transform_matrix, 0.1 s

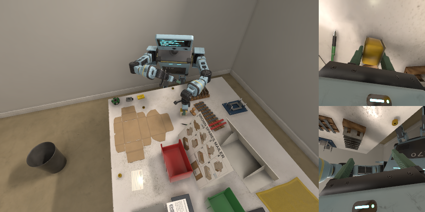R 453 29 196, -47 56 -68, -57 -78 -26, 110. L 679 139 41, 0 0 -100, -100 -8 0, 47. Base. Camera 1555 86 1107, -65 -12 -75, -15 99 -3
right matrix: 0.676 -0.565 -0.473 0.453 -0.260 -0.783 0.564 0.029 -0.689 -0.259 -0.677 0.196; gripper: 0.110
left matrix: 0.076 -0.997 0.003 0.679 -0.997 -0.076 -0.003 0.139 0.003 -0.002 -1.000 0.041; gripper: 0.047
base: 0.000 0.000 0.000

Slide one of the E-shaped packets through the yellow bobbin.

right matrix: 0.460 -0.747 -0.479 0.466 -0.258 -0.629 0.733 0.071 -0.850 -0.214 -0.482 0.159
left matrix: 0.075 -0.997 0.003 0.679 -0.997 -0.075 -0.003 0.139 0.003 -0.003 -1.000 0.045; gripper: 0.037
